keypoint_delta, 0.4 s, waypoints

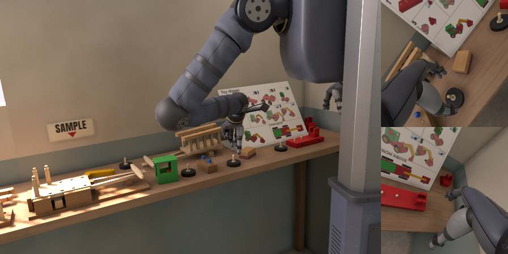R 608 284 1307, 0 100 0, -8 0 100, 96, tips 15 -12 123, 23 106 124, 6 106 125, -10 40 66, -22 39 59. L 157 374 1137, -1 100 0, 7 0 -100, 74, tips 15 -2 124, 24 -91 125, 6 -91 126, -10 -40 66, -22 -39 60. Base. Camera 443, -2 24 97, 100 7 0

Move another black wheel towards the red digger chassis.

R500500500t500500500i499500500m499500500r500500500l500500501 L484506493504500494501501503t500500500i500500500m500500500r500500499l500500500 B500500500
